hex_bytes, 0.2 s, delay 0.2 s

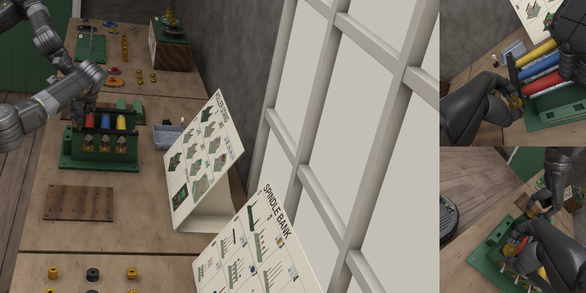R -315 780 1584, 1 100 -1, -35 2 94, 21, tips 14 28 124, 25 65 125, 6 64 125, -10 40 59, -21 39 54. L -342 780 1738, -1 100 0, -94 -1 -34, 20, tips 21 -29 124, 24 -65 125, 5 -63 125, -10 -40 59, -21 -40 54. Base. Camera 918, 7 45 89, 99 -15 0

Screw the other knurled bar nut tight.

8008107FE7FE8039E5EDD7FF7F180D80080080080680E80D7F48097FB7FC80B7F37FA8027F48048119DDF1E7EA81A8018008008008007ED7FE8008008007FD7FA7EE800800800
